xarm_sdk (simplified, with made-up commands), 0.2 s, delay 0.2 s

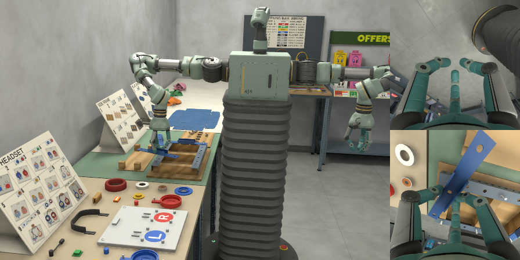R 240 -435 103, 12 -2 -99, -95 29 -12, 19, tips 0 -33 146, 2 7 145, -9 7 143. L 315 410 188, 0 0 -100, 0 -100 0, 21, tips 0 19 146, 16 -9 147, -16 -9 147. Base. Camera 1875 -31 702, -95 -14 -29, -15 99 1
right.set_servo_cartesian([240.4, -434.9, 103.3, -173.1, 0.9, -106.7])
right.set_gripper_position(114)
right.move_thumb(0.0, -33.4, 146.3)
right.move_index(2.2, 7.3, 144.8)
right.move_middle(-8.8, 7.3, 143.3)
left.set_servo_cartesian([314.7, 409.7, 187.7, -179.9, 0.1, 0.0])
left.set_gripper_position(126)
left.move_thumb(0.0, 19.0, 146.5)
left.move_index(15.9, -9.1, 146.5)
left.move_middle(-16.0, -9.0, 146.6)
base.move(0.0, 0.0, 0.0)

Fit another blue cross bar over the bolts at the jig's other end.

right.set_servo_cartesian([264.3, -373.3, 98.6, -172.0, 1.0, -90.9])
right.set_gripper_position(24)
right.move_thumb(0.0, -13.4, 139.2)
right.move_index(-14.5, -8.1, 129.8)
right.move_middle(5.4, -3.3, 133.4)
left.set_servo_cartesian([314.6, 409.6, 187.8, -180.0, 0.1, 0.0])
left.move_thumb(0.0, 19.4, 147.2)
left.move_index(16.3, -9.2, 146.7)
left.move_middle(-16.3, -9.1, 146.7)
base.move(-0.2, -0.1, 0.0)
